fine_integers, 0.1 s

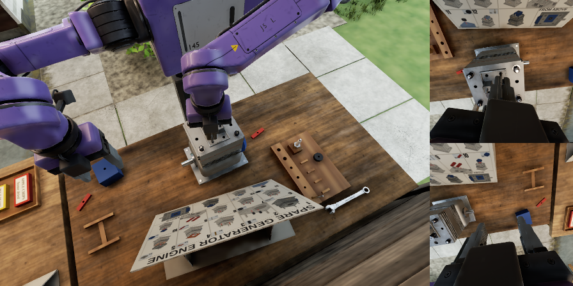R 390 -383 1125, 0 0 -100, -1 -100 0, 60. L 382 -124 1062, 0 0 -100, -33 -94 0, 5. Base. Camera 643 -215 1539, -43 16 -89, 42 91 -4
39000,-38303,112544,31400,-169,-12,6041,38191,-12377,106178,-30940,5314,-10,478,0,0,0

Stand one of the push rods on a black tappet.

38991,-38305,112543,31398,-167,-11,6041,38213,-12302,104964,-30940,5313,-8,521,0,0,-1
